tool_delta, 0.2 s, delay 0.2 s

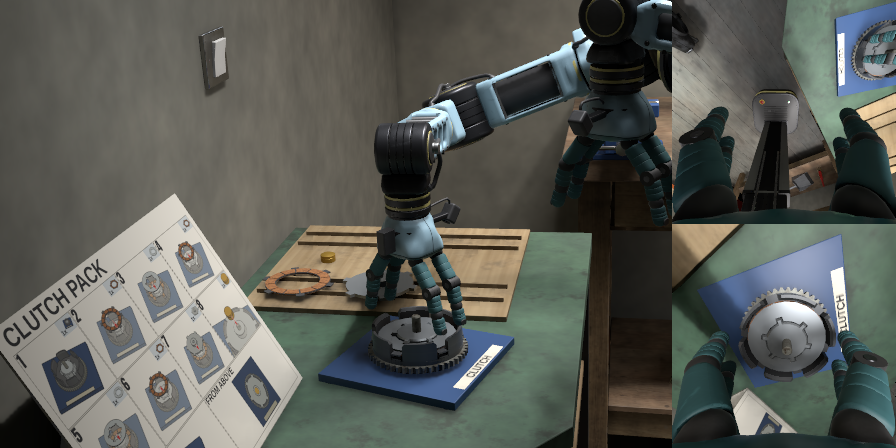R 62 545 1217, 0 100 0, 66 0 -75, 112, tips 19 -65 132, 19 64 132, -19 64 132, -19 -65 132. L 301 379 1109, 0 100 0, -72 0 70, 112, tips 19 66 131, 19 -66 131, -19 -66 131, -19 66 131. Base. Camera 628, -3 33 95, 100 8 0

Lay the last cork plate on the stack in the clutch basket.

R513429483500500518500t500500499i500502500m500501499r500498500 L500500500500500500500 B500500500
